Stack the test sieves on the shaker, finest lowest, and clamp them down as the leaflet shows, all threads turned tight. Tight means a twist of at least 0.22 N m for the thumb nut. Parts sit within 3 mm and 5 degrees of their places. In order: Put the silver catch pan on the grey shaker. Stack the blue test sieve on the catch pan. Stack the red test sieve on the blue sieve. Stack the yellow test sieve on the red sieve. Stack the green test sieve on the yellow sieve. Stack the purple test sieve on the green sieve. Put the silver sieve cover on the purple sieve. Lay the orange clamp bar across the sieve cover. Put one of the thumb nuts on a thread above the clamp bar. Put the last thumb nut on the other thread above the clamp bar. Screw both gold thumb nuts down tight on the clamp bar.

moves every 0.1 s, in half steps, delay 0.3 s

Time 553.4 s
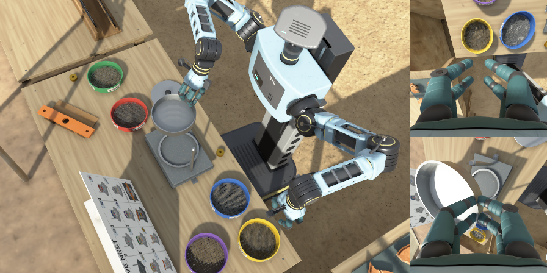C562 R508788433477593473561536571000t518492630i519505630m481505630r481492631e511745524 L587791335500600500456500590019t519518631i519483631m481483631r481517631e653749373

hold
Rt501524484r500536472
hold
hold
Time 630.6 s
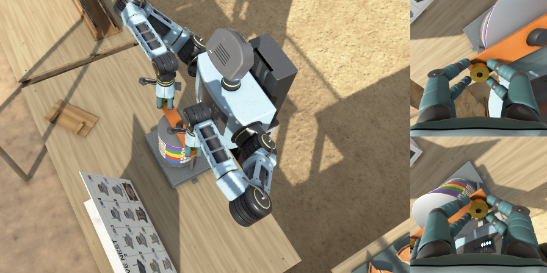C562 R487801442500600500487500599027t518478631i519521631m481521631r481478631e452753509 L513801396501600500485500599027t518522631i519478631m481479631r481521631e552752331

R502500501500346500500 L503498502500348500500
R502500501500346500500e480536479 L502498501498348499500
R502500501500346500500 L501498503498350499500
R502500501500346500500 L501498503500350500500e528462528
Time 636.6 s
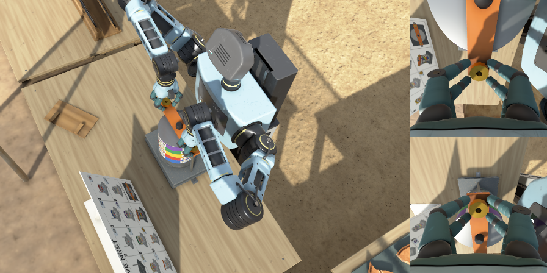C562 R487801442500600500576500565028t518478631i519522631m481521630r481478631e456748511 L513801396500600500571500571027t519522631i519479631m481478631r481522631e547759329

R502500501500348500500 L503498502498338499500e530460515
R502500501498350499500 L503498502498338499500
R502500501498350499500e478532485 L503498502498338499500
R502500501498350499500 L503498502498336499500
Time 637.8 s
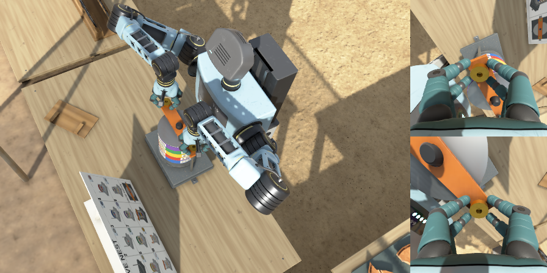C562 R487801442500600501400500494028t518478631i519522631m481521631r481478631e446765502 L513801397500600500405500468027t519522631i519479631m481478631r481522631e562741338

R502500501500350500500t500501500r500501500e499504502 L500500500498338499500t500496499i500506499m500506499r500494499e500496504
R502500501500350500500t500510500i500490500m500490500r500510500e497506501 L502500501498370499500t500496500i500504500m500504500r500496500
R502498501500350500500t500504499i500494499m500495499r500506499e497508498 L502500501500418500500t500496500i500504500r500496500
R502500501500378500500t500504500i500496500m500496500r500504500 L502500501500490500500t500496499i500507498m500507498r500494498
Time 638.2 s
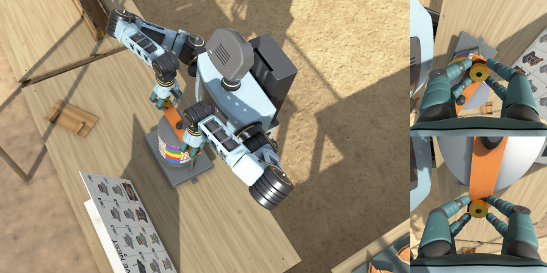C562 R487801442500600500437500422027t518479631i519522631m481521631r481478631e445767501 L513801397500600500466500406015t519516631i519484631m481484631r481517631e563740339

R502500501500422500500i500496500m500496500r500504500 L502500501500560500500t500491496i500514494m500515494r500486494
R502500501500492500500t500499501m500497501e502494504 L503500502500610500500t500489495i500517492m500519492r500483492
R502500501500560500500t500499500r500499500e508478514 L504498500500638500500t500493497i500513494m500512495r500487494
R503500502500612500500t500504498i500496498m500496498r500505498 L504498500502648501500t500493497i500514494m500513494r500485494
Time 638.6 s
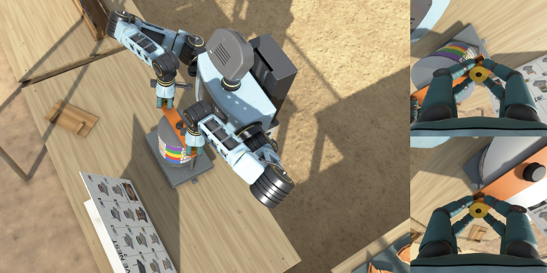C562 R487801442500600500501500400016t518484631i519516631m481516630r481484631e444769500 L513801397500600500487500401010t519513630i519487630m481486630r481514630e562740339

R503500502500638500500t500511496i500488494m500488494r500514494 L503498499500650500500t499491496i500516492m500516492r500483492
R503498502500648500500t500515494i500481490m500480490r500522490e517464523 L503498499500652500500t499490496i500518491m500518491r500481491e472536480
R502498501500650500500i500481491m500479490 L503498499500652500500
R502496501500652500500m500481491e521462524 L503498499500652500500
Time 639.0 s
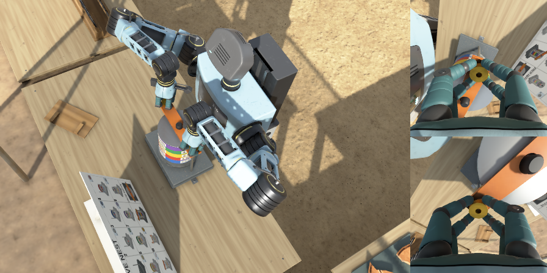C562 R487802442500600500459500409011t518486630i519513630m481514630r481487630e445765502 L513802397500600500422500438005t519511629i519489629m481488630r481514630e557746334

R502496501500652500500 L503498499500652500500
R504496500499652502500 L503498499500652500500e474532485
R504496500499652502500 L503498499500652500500
R504496500499652502500e523464520 L503498499502652501500
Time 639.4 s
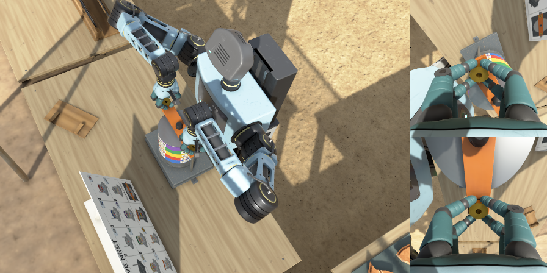C562 R487802442500600501405500469005t519489629i519511629m481511630r481489630e448759506 L513802396500600500401500516003t519510629i519490629m481488630r481514630e553751332

R503496499500652500500 L503498499502652501500
R502496501500652500500 L503498499502652501500e474534492
R503496499500652500500 L503498499500652500500
R503496499500652500500 L503498499500652500500
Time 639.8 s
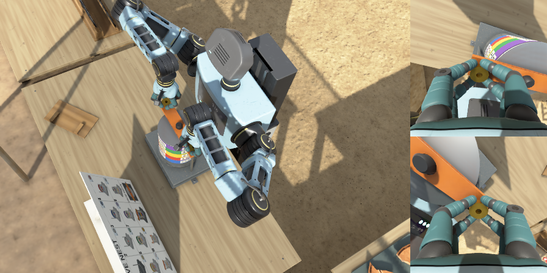C562 R487802442500600501413500549005t519489629i519511629m481511630r481489630e452754509 L513802396500600500446500584003t519510629i519491629m481488629r481514630e549757330

R504496500499652502500 L504498500500652500500
R504496500502652501500 L504498500500652500500e472536496
R503496499502652501500 L504498500502652501500
R503496499502652501500e534466513 L504498500502652501500e476530498
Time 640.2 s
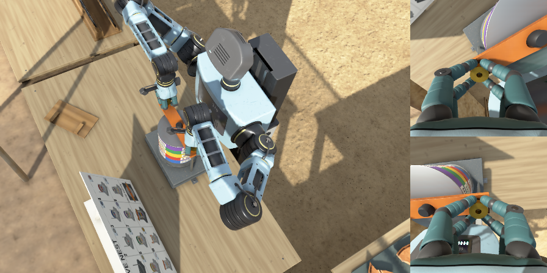C562 R487802442501600500478500598005t519489629i519510629m481511630r481489630e455749511 L512802397500600500525500597003t519510629i519491629m481488629r481514630e544762329

R503496499500652500500 L504498500500652500500e487516499
R503496499499652502500 L504498500500652500500e488512500
R503496499500652500500 L503498499500652500500e496504500
R503496499502652501500e522478506 L504498498500652500500e500502500
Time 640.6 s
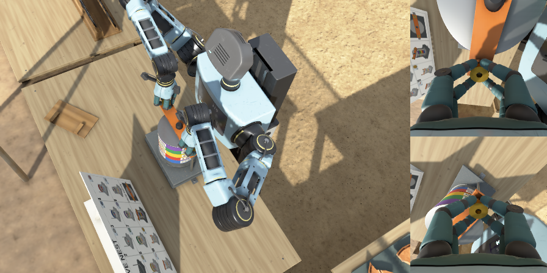C562 R487802442501600500557500582005t519489629i519510629m481511630r481489630e460744513 L512802397500600500589500546003t519510629i519490629m481488629r481514630e540767328

R503496499502652501500e511490502 L504498498500652500500e500502500
R503496499502652501500e506494501 L504498498500652500500t499494497i500513493m500515493r500484493
R503498499500652500500e503496502 L504498498500652500500t499502500i500503498m500504498r500494497
R503498499500652500500t499507497i500486494m500486493r500515493 L504498498502624501500t499510502i500492501m500494501r500504501
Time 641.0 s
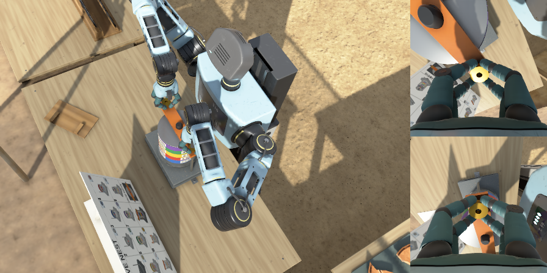C562 R487802442500600500599500513005t519489629i519510629m481511630r481489630e465740514 L513802397500600500594500466003t519509629i519490629m481488629r481514630e539768329

R502496501500652500500t499500500i500497498m500496498r500504498 L503498499500578500500t499511502i500489501m500491501r500507501
R502496501500624500500t500492502i500507501m500507501r500493501 L503500499500538500500t499511502i500489501m500491501r500508501
R502496501500580500500t500490502i500511502m500510502r500490502 L502500501t500505501i500492501m500493501r500506501
R502498501t499490501i500511502m500510501r500490501 Li500497501m500497501r500503501
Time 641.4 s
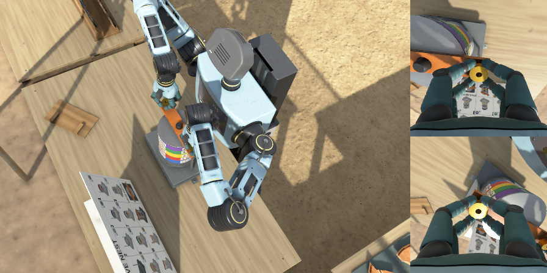C562 R487802442500600500576500435006t519489629i519511629m481512630r481488630e467738515 L513802397500600500550500413017t519517630i519484630m481484630r481517630e537772329

Ri500510502r500491501 Lt500499500
Rt500498500i500503500m500503500r500497500 Lt500499500i500501500m500501500
Lm500501500r500499500
Rt500501500m500499500r500501500
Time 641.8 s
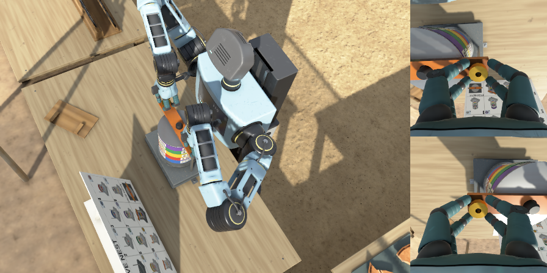C562 R487802442500600500550500413028t518478631i519522631m481521631r481478631e469736515 L513802397500600500544500410029t519522631i519477631m481478631r481522631e536772329

R503498502500470500500t500501500i500499500 L502498501500470500500
R502498501500426500500r500501500 L502498501500426500500e518478497
R502500501500384500500 L502498501500386500500
R502500501500362500500 L501498498500362500500
R502500501500352500500e462534490 L503498499500352500500e533462498
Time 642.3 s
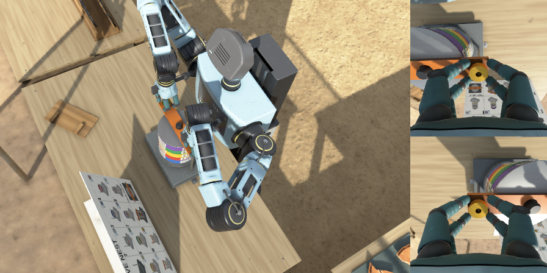C562 R487802442500600500556500417028t519478631i519522631m481522631r481478631e468737515 L513802397500600500551500414027t519521631i519478631m481479631r481522631e537771329

R502500501500350500500 L503500499500350500500
R502498501500348500500 L503500499500348500500
R502498501500348500500 L502498501500348500500e530462504
R502500501500348500500 L502498501500348500500
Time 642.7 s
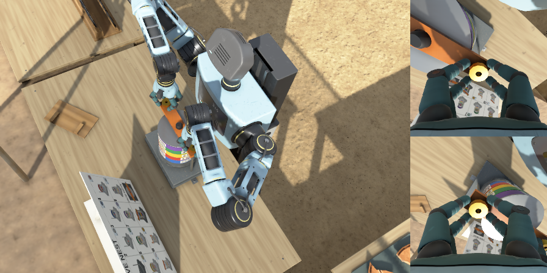C562 R487802442500600500597500476027t519479631i519522631m481521631r481478631e462743514 L513802397500600500595500470027t519521631i519478631m481479631r481522631e542765329

R502500501500348500500e470532488 L503498499500348500500
R502500501500348500500 L503498499500348500500
R502498501498348499500 L503498499499348502500e532464509
R503500499498348499500 L503498499497348501500
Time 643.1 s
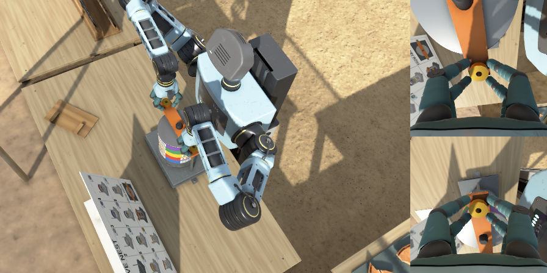C562 R487802442500600500583500556027t519479631i519522631m481521631r481478631e456748511 L513802397500600500586500550027t519521631i519478631m481479631r481522631e546760329

R502500501500348500500e475532483 L503500502498348499500
R502500501500348500500 L503500502500348500500
R502500501500350500500 L503498502500348500500e529464514
R502500501500350500500 L503498502500348500500
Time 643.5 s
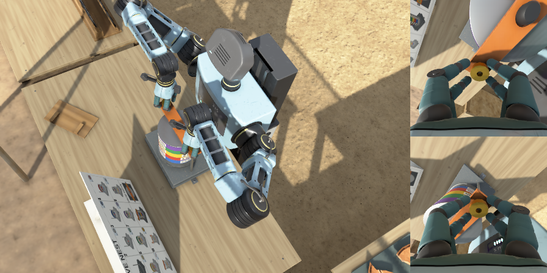C562 R487802442501600500514500599027t519479631i519522631m481521631r481478631e452754509 L513802396500600500521500598027t519521631i519478631m481479631r481522631e551754330

R503500502498348499500e480536482 L503498502500348500500
R503500502498348499500 L502500504500348500500e530464520
R502500501500348500500 L502500501498348499500
R502500501500348500500 L502498504498348499500
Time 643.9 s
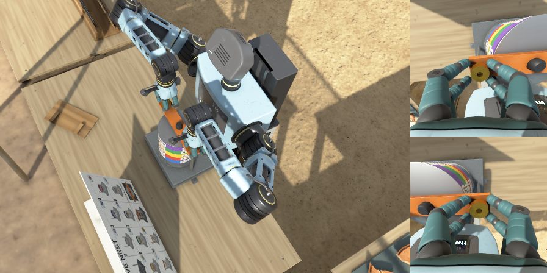C562 R487802442500600501437500577027t519479631i519522631m481521631r481478631e448759506 L513802396500600500442500581027t519521631i519478631m481479631r481521631e555749333

R502500501500348500500e484536479 L501498503498348499500e530462524
R502498501500348500500 L501498503500348500500
R502498501500348500500e493520489 L501498503500348500500e520476518
R502500501500348500500e495514493 L502498501500348500500e507490508
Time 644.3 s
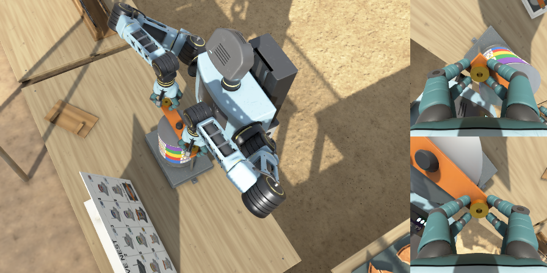C562 R487802442500600500400500505027t519479631i519522631m481521631r481478631e445765502 L513802397500600500401500511027t519521631i519478631m481479631r481521631e560743336

R502500501500348500500t500501500i500499500m500499500r500502500e499502502 L502500501498348499500t500499500i500501500m500502500r500498500e501494505
R502500501500348500500t500510500i500495500m500490500r500505500e501500503 L502500501498348499500t500495500i500510500m500505500r500494500e499498502
R502498501500348500500t500505500m500495500r500505500e501502503 L501500503498348499500m500505500e500494504
R502498501500378500500t500505500i500495500m500495500r500505500 L501498503500378500500t500495500i500505500m500505500r500494500
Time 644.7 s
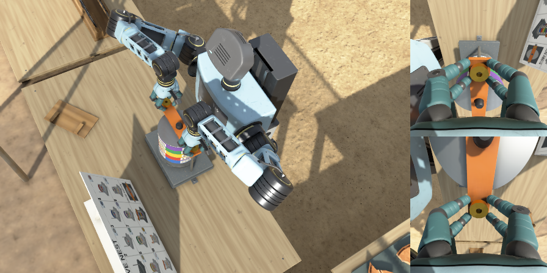C562 R487802442500600500429500429027t519479631i519522631m481521631r481478631e444768501 L513802397500600500425500434027t519521631i519478631m481479631r481521631e562740338

R502500501500424500500i500495500m500496500r500505500 L502500501500424500500t500495500i500504500m500505500r500494500
R502500501500494500500t500501500i500495500m500496500r500505500 L502500501500492500500t500495500m500505500r500499500
R502500501500560500500t500503499i500495498m500496498r500505498e506482513 L503500499500560500500t500497499i500507498m500506498r500493498
R502500501500610500500t500508497i500488495m500488495r500513495 L504500500500610500500t500494497i500513495m500511495r500487494
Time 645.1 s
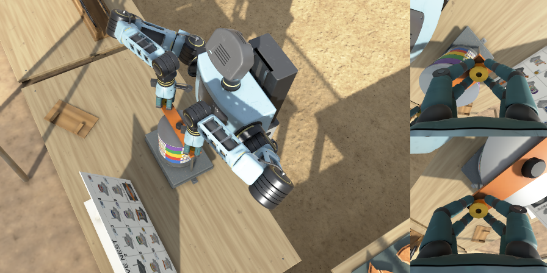C562 R487802442500600500497500400016t519485631i519517631m481515631r481483631e444768501 L513802397500600500491500400014t519516631i519486631m481484631r481516632e563739339

R502500501500636500500t500514494i500481491m500480490r500520490e517462523 L504500500500638500500t500492496i500517492m500515493r500481492
R502498501500648500500t500514494i500481491m500479490r500520490 L504500500502648501500t500492496i500516492m500515493r500482491
R504498500500652500500t500513494i500480490m500480490r500520490 L504498500502650501500t500490496i500518491m500517492r500480490
R504498500500652500500e520464521 L503498499502652501500t499490495i500519490m500517491r500479489e475534479
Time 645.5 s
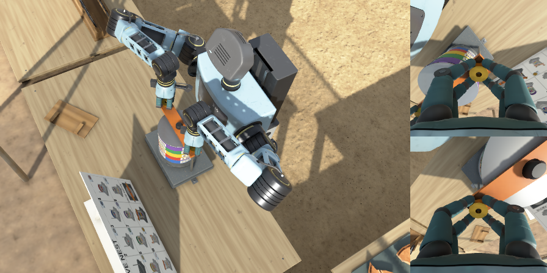C562 R487802442500600500468500405010t519487630i519513630m481512630r481487631e445765503 L513802397500600500462500407008t519512630i519489631m481488631r481513631e560742337

R504496500500652500500t499512495 L503498499500652500500t499489495i500520490m500519491r500477489
R504496500499652502500m500482491 L504498498499652502500r500478489
R504496500500652500500e523464520 L504498498500652500500m500519491
R503498499500652500500 L504498498502652501500e480530486
